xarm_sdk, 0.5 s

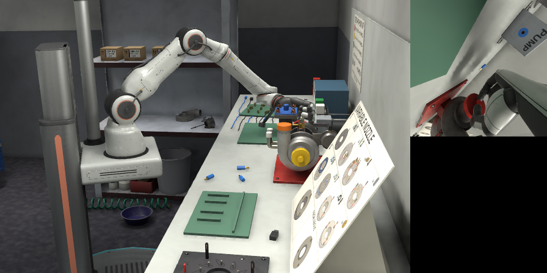R 702 -155 918, -28 -96 -2, 91 -26 -31, 3, tips 25 49 154, 26 83 156, 9 64 89, -14 61 79, -32 60 72. Base. Camera 27 -1835 1450, 17 94 -30, 98 -19 -3
arm.set_servo_cartesian([701.8, -154.9, 918.0, -93.4, 71.7, 160.6])
arm.set_gripper_position(18)
arm.move_thumb(25.1, 49.1, 154.0)
arm.move_index(25.5, 82.6, 156.3)
arm.move_middle(8.8, 64.0, 88.8)
arm.move_ring(-14.2, 61.3, 79.2)
arm.move_little(-31.6, 59.9, 72.0)
base.move(0.0, 0.0, 0.0)

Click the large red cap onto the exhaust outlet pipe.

arm.set_servo_cartesian([694.5, -174.9, 918.4, -91.6, 71.7, 162.8])
arm.set_gripper_position(0)
arm.move_thumb(26.3, 59.5, 149.3)
arm.move_index(26.8, 73.7, 152.6)
arm.move_middle(8.9, 63.6, 89.0)
arm.move_ring(-14.3, 61.6, 79.0)
arm.move_little(-30.8, 59.3, 72.3)
base.move(0.0, 0.2, 0.0)
